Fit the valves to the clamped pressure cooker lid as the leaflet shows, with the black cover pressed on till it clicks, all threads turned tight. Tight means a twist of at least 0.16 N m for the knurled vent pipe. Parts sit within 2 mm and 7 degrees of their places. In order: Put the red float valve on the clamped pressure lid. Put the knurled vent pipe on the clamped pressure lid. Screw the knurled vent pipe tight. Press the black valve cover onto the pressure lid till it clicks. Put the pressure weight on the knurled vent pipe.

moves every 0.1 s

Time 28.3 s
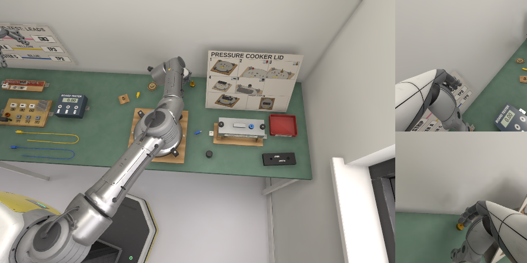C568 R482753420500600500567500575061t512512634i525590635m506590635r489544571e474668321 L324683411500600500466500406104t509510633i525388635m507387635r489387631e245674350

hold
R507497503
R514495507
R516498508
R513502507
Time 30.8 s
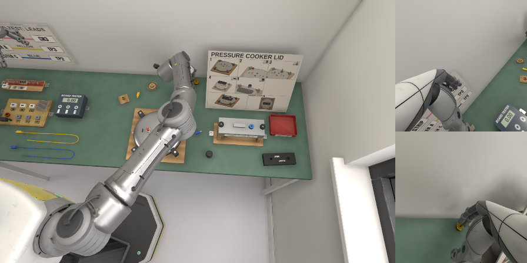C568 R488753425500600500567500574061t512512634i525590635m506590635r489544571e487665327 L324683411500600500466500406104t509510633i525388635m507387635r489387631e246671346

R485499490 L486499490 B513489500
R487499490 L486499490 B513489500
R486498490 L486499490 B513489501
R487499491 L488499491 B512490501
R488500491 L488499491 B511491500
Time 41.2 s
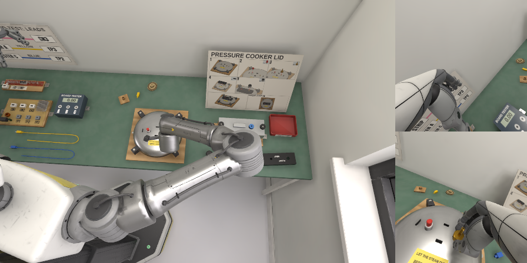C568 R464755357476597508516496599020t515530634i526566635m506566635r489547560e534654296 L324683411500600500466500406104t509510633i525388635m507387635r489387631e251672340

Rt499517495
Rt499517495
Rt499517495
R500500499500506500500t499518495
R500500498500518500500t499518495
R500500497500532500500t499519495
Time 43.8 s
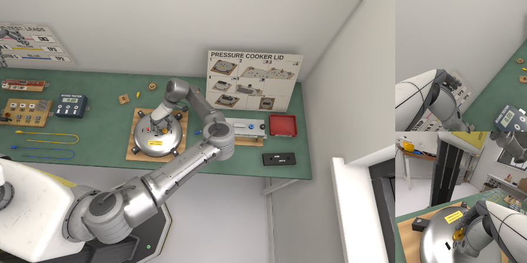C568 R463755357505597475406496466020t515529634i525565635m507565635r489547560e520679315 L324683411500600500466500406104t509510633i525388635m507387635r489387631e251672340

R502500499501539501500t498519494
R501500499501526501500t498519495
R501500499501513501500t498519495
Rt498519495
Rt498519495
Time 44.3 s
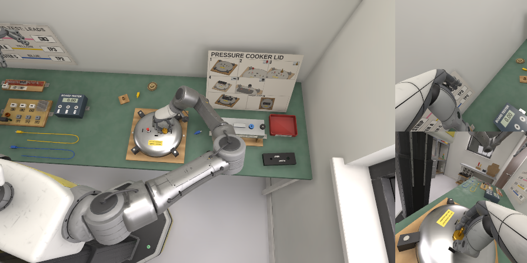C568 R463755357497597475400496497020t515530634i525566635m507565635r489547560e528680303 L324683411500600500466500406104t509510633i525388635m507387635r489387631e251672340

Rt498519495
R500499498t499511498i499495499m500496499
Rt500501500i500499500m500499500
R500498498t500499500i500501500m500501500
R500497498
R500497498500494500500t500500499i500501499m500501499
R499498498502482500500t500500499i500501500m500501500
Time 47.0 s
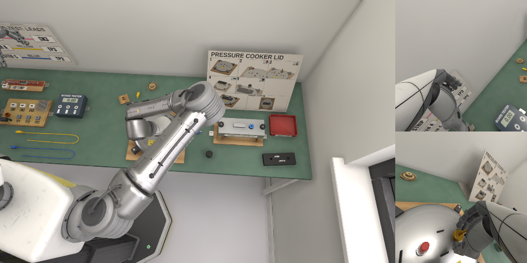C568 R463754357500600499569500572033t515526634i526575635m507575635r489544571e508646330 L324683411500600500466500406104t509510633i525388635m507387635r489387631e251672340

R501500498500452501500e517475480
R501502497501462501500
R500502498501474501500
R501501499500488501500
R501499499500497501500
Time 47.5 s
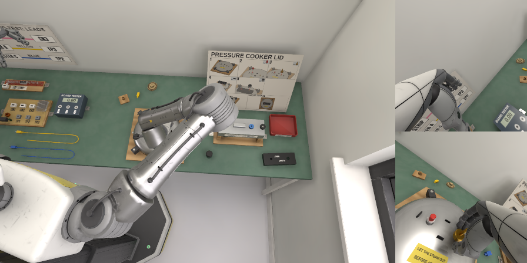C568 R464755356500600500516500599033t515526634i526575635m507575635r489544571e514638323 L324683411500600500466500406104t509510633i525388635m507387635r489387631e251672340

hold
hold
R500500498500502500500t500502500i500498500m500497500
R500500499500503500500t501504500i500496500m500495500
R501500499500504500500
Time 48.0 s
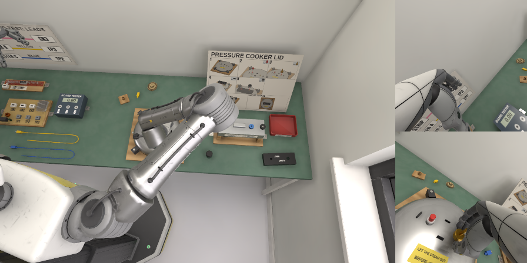C568 R463755356500600500518500598029t515528634i526573635m507573635r489544571e514638323 L324683411500600500466500406104t509510633i525388635m507387635r489387631e251672340

R501499499500504500500t501504500i500496500m500495500
R500499499500505500500t501503500i500496500m500495500
R500500499500506500500t500499500i500496500m500498500
R500500498500509500500i500498500m500501500
R500500498500515500500t501509498i499497499m500495498r500500499
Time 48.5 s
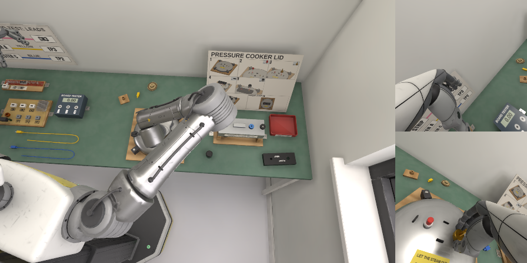C568 R464755356500600500529500596024t515529634i526569636m507570636r489544571e514640324 L324683411500600500466500406104t509510633i525388635m507387635r489387631e251672340

R501500498500527500500t502519495i499492497m499490496r500500497e489514513
R501500499500539500500t503526492i498489496m499486495
R500500499500548500500t502524492i498489496r500500497
R500499499500554499500t502524492i498488496r500500497
R501499499500558499500t502524492m500488495r500500497
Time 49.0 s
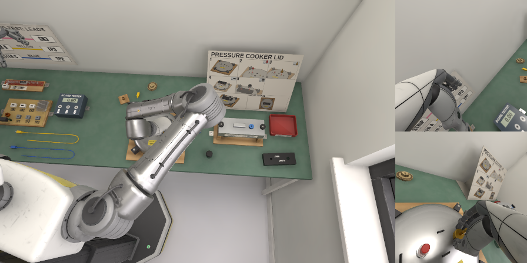C568 R464755356499600500585500553019t516532634i526568635m506568635r489544567e507651332 L324683411500600500466500406104t509510633i525388635m507387635r489387631e251672340

R501500499500559500500t502524492r500500497
R501500498500559500500t502524492r500501497e492528505
R501499498500558500500t502524492r500501497
R500500498500558500500t502524492r500501497
R500500498500558500500t502524492r500501497e501512498
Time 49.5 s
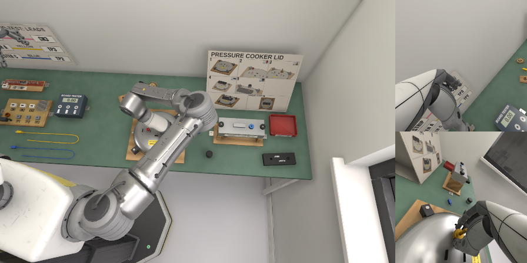C568 R464755356500600500587500451019t516532634i526567635m507568635r489545562e505666333 L324683411500600500466500406104t509510633i525388635m507387635r489387631e251672340

R501499498500558500500t502524492
R500499498500558500500t502524491r500501499
R501499498500557501500t502524491
R501499498501558501500t502524491
R500499498501558501500t502524491
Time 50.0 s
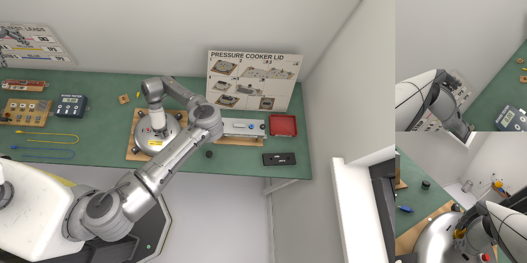C568 R464755356501600500500500400019t516532634i526567635m507567635r489546560e512673326 L324683411500600500466500406104t509510633i525388635m507387635r489387631e251672340

R500499498501558501500t502525491
R500499498501558501500t502525492
R500499498501558501500t502525492
R500499498501557501500t502525492i498490497
R500499498501553501500t502525491
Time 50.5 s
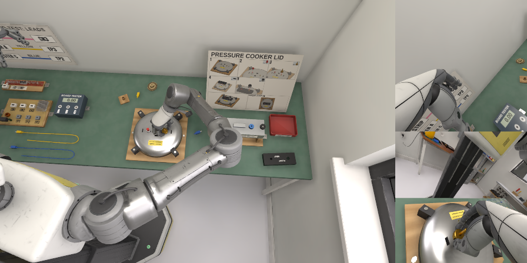C568 R464756356501600499413500451019t515532634i526567635m507567635r489546560e527678306 L324683411500600500466500406104t509510633i525388635m507387635r489387631e251672340

R500499498501543501500t502525491
R500499498502531501500t502525491
R500499498502517501500t502525491
Rt502525491
R499499498501501500500t502525491
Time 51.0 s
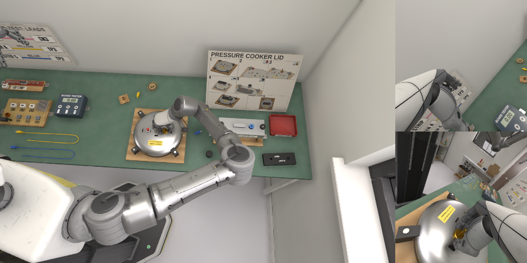C568 R464756356500600499400500497019t516532634i526567635m507568635r489546560e533677294 L324683411500600500466500406104t509510633i525388635m507387635r489387631e251672340

Rt502525491
Rt502525491
Rt501519494i498492497m499492496
R500498498t500506498i499497499m500497499
R500497498t500499500i500501500m500501500
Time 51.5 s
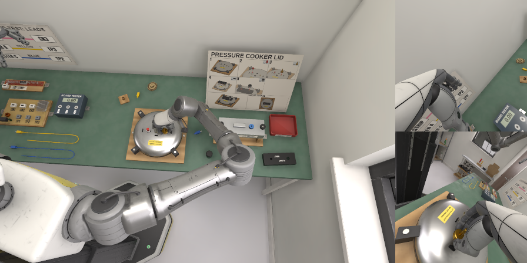C568 R464755356500600499400500498020t515531634i526568635m507568635r489546560e533677294 L324683411500600500466500406104t509510633i525388635m507387635r489387631e251672340

R499496498
R500496499501497500500i500501500m500501500
R500497499500487500500t500501500i500501500
R500499499500474500500t500498500i500503500m500503500
R500499499500459500500t499496499i500505500m500506499r500499503
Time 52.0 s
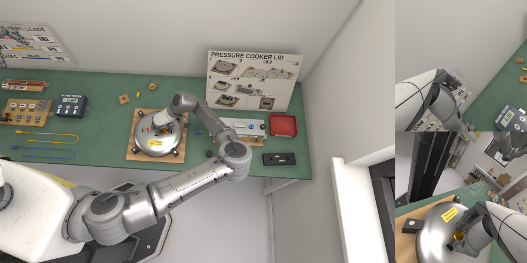C568 R464754356499600500404499472026t515528634i526570635m507571636r489546561e531678298 L324683411500600500466500406104t509510633i525388635m507387635r489387631e251672340

R500500499500448499500t499496499r500498506
R500499500500444499500t500498500i500503500m500503500r500497507
R500499500500443499500r500498507
R500499499500443499500
R500499498500442499500t500501500r500500503
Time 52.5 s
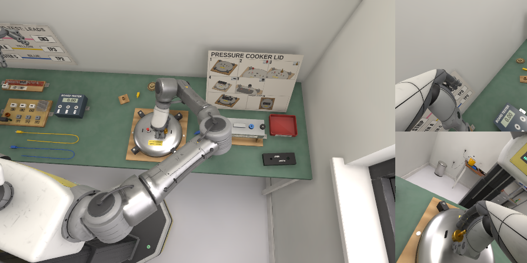C568 R464755356499600500472500404033t514526634i526574635m507575635r489543570e518676318 L324683411500600500466500406104t509510633i525388635m507387635r489387631e251672340

R501499499500442499500i499501500
R501499500500442498500
R500499500500442498500r500500501
R500499499500443499500
R500499499500443499500
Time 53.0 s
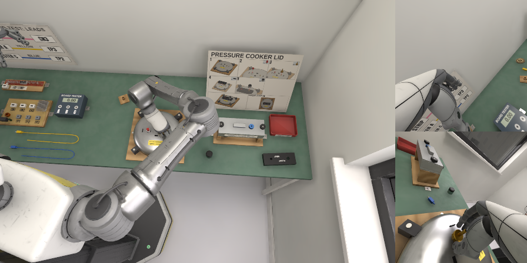C568 R464755356499600500568500427033t515526634i525575635m507575635r489543571e507669331 L324683411500600500466500406104t509510633i525388635m507387635r489387631e251672340

R501499499501442499500e489474512
R501499499501442499500
R501499499500443499500
R500499499500443499500
R500499499500443500500
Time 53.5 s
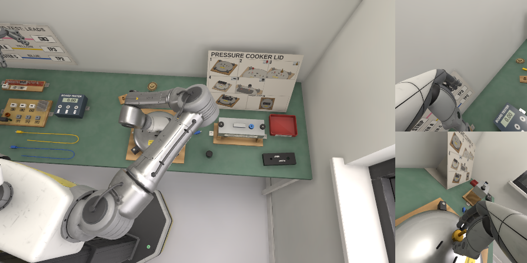C568 R464755356500600500598500522032t515526634i525575635m507575635r489543571e504656334 L324683411500600500466500406104t509510633i525388635m507387635r489387631e251672340

R500498499500443500500
R501498499501444500500
R500499498501446500500e517471483
R500499498500449501500
R500501498500458501500
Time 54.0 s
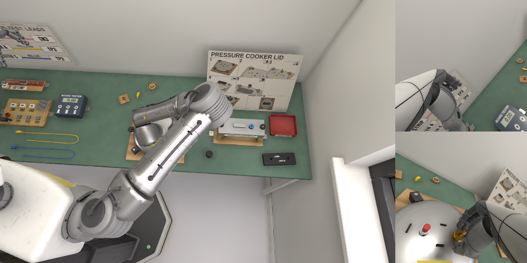C568 R464755356501600499537500593032t515526634i525575635m507575635r489543571e511641327 L324683411500600500466500406104t509510633i525388635m507387635r489387631e251672340

R501502498500469501500
R501502498501483501500
hold
hold
hold
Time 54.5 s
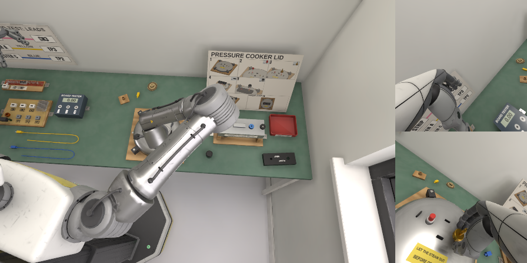C568 R464755356500600500516500599032t515526634i525575635m507575635r489543571e515638323 L324683411500600500466500406104t509510633i525388635m507387635r489387631e251672340

R501499499500502500500m500498500
R501500499500503500500t501504500i500496500m500495500
R500500499500503500500m500495500
R500500499500504500500m500495500
R501499499500505500500t500503500i500496500m500495500e496501504
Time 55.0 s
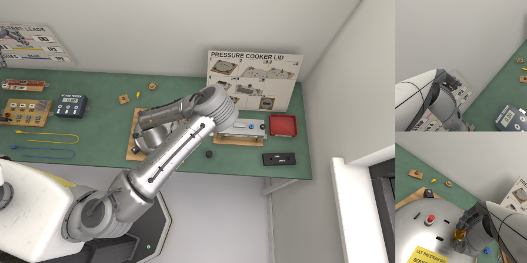C568 R464756356500600500522500598024t515530634i525571635m507570635r489543571e514639323 L324683411500600500466500406104t509510633i525388635m507387635r489387631e251672340

R501499499500506500500t500500501m500495500e495501505
R500499499500509500500t500498500i500496500m500500499
R500500499500515500500t500504499i500499500m500497499
R500500498500527500500t501515496i499495498m500493497r500501497
R501500498500539500500t502524493i499491497m499488495r500500497
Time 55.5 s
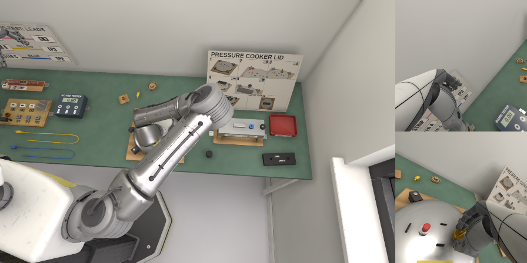C568 R464755356500600500552500586021t515531634i525569635m507567635r489544570e512643326 L324683411500600500466500406104t509510633i525388635m507387635r489387631e251672340

R500500499500549500500t502525492i499489496m499488495r500500497e482527519
R500499500500555500500t502524492i498488496m499487495r500500497
R500499500500558499500t502524492r500500497
R500500500500558499500t502524492r500500497
R500499499500558500500t502525492m500489495r500501497
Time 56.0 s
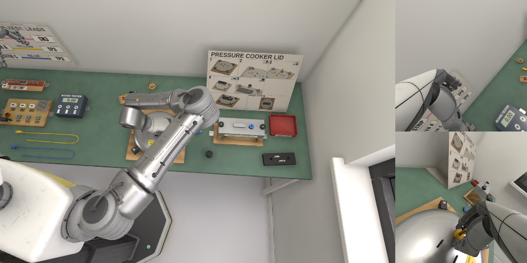C568 R464756356500600500600500503019t515531634i525568635m506566635r489543565e505657333 L324683411500600500466500406104t509510633i525388635m507387635r489387631e251672340

R501499499500559500500t502524492r500501497
R501500499500559500500t502524492r500501497
R501500499500559500500t502524492r500501497e502514497
R501499499500559500500t502524492e504507496
R501499500500559500500t501525492r500501498
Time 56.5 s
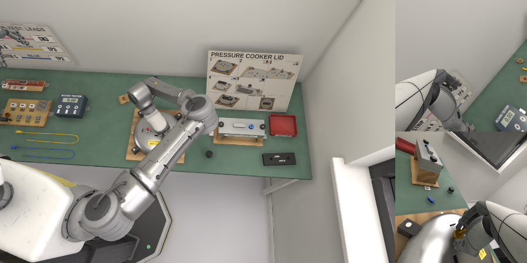C568 R463756356500600500551499414019t515532634i525568635m507566635r489545561e505667332 L324683411500600500466500406104t509510633i525388635m507387635r489387631e251672340

R502499499501559500500t501524492r500501499
R502499499501559500500t501524492
R502499499500559501500t501524492r500501500
R502499499500559501500t501525492
R502499499501559500500t501525492i499489497
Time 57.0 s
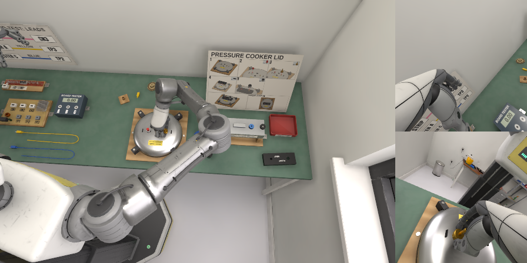C568 R463756356501600499450500413019t515532634i525568635m507566635r489547560e517676319 L324683411500600500466500406104t509510633i525388635m507387635r489387631e251672340

R502499498501559500500t501525492
R502499498501557501500t501524492
R502499498501554501500t501525492
R502499498501544501500t501525492
R502499498501532501500t501525492
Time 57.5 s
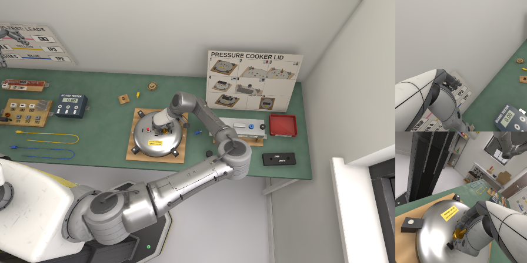C568 R464756357501600499401500486019t515532634i526567635m507567635r489547560e531677298 L324683411500600500466500406104t509510633i525388635m507387635r489387631e251672340

R501499498501518501500t501524491
Rt501524491
Rt501524491m499487494
Rt501524491
Rt500518494i498492497m500490496
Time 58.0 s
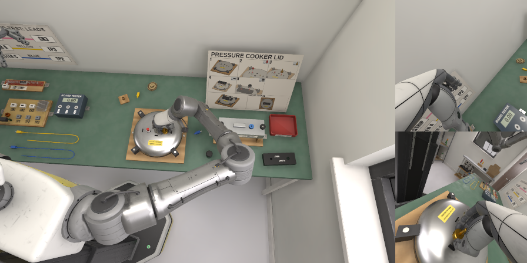C568 R464756357500600500400500497019t516532634i526568635m506566635r489547560e533677294 L324683411500600500466500406104t509510633i525388635m507387635r489387631e251672340

R501498498t500506499i499497499m501497499
R501496498t500499500i500501500m501500500
R501495498m500501500
R501495498500498500500i500501500
R501497498500488500500t500500499m500500499
R501499499500474500500t500498500i500503500m500502499
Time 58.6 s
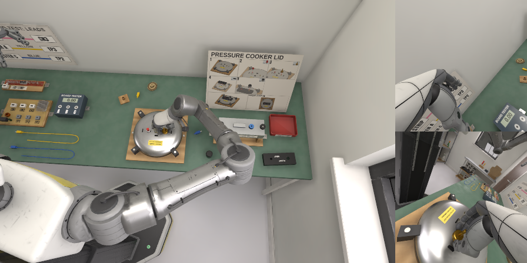C568 R464754356500600500401500490024t515530634i526569635m507570636r489547560e532677295 L324683411500600500466500406104t509510633i525388635m507387635r489387631e251672340

R500499500500459499500t499495500i500505500m500506499r500499503
R500499500500449499500t499496500m500506499r500499506
R500499500500444499500t500498500
R500500500500443499500m500501500r500499506
R500499499500443499500r500498505
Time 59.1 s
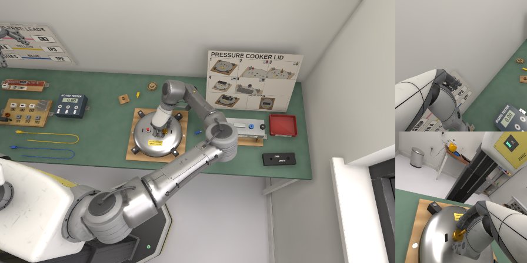C568 R464755356499600501445500417033t515526634i526574635m507576635r489545567e521677315 L324683411500600500466500406104t509510633i525388635m507387635r489387631e251672340

R499499499500443499500r500498504
R500499499500443499500r500499503
R500499499500442498500
R500499499500442498500
R500499500500443499500m500499500
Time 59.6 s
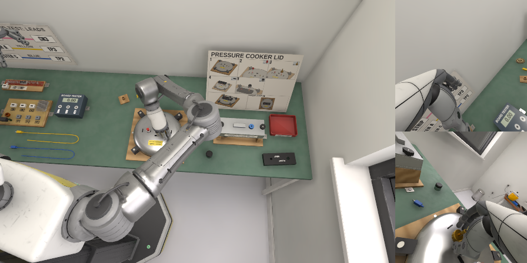C568 R464754356499600500543501410033t515526634i526574635m507576635r489544571e508670330 L324683411500600500466500406104t509510633i525388635m507387635r489387631e251672340

R500499500500443499500
R501499499500443499500
R501499498501443499500
R500499499501443499500
R500499499500443500500e500472501
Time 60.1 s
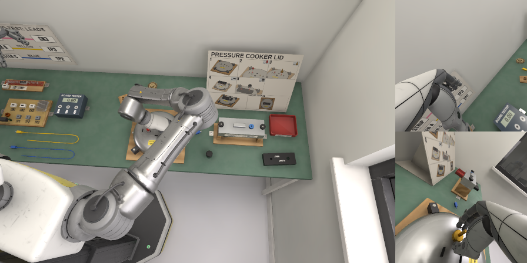C568 R464754357500600500600500491032t515526634i526574635m507575635r489544571e504659334 L324683411500600500466500406104t509510633i525388635m507387635r489387631e251672340

R500499498500443500500
R500499498501443500500
R501499498501444500500
R501499498500445500500
R500499498500448500500e518472480
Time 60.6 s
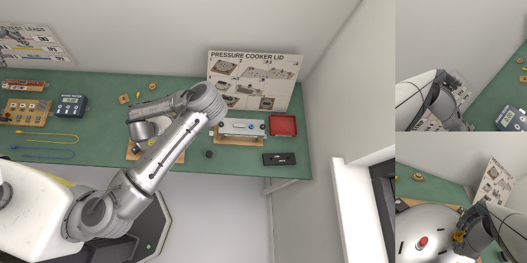C568 R464755357501600500560500580032t515526634i526574635m507575635r489544571e510644329 L324683411500600500466500406104t509510633i525388635m507387635r489387631e251672340

R500501498500458501500
R500503498500469501500
R501503498501483501500
hold
hold
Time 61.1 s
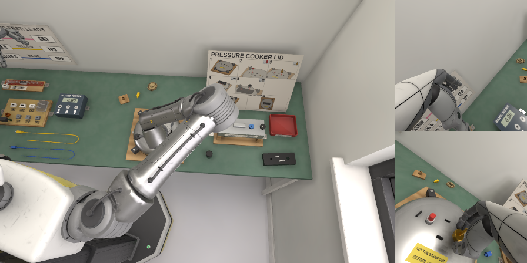C568 R464756356501600500516500599032t515526634i526574635m507575635r489544571e515638323 L324683411500600500466500406104t509510633i525388635m507387635r489387631e251672340

hold
R500499499500502500500t500502500i500497500m500497500
R500499499500503500500t501504500i500496500m500496500
R500500499500503500500i500496500m500496500
R501500499500504500500i500495500m500496500e497499504
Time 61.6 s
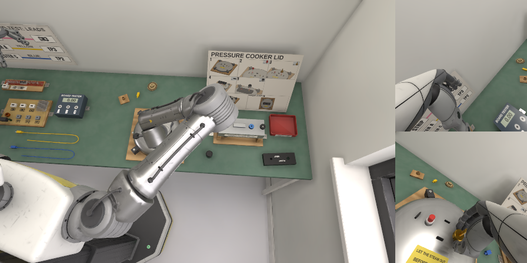C568 R464756356500600500519500598026t515529634i526571635m507571635r489544571e514639323 L324683411500600500466500406104t509510633i525388635m507387635r489387631e251672340

R501500499500505500500t500503500i500496500m500496500
R500499499500506500500t500498500i500495500m500496500
R500499498500509500500i500501500m500496500
R501500498500515500500t500505499i499497499m500498499
R501500498500527500500t501516496i498493497m500494497r500500497
